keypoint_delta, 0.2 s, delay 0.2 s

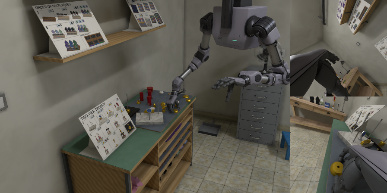R 206 967 1984, 22 95 -22, -74 2 -67, 25, tips 15 19 108, 23 74 110, 5 44 74, -11 40 66, -27 38 59. L 381 548 1323, -62 65 -43, 66 73 17, 96, tips 15 12 123, 26 -105 124, 5 -106 125, -16 -106 122, -40 -102 103. Base. Camera 975, -2 38 92, 100 4 0

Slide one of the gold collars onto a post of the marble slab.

R500494500488500489513500511t501512498i499489496m500500495r500500495l500500496 L500500500 B500500500
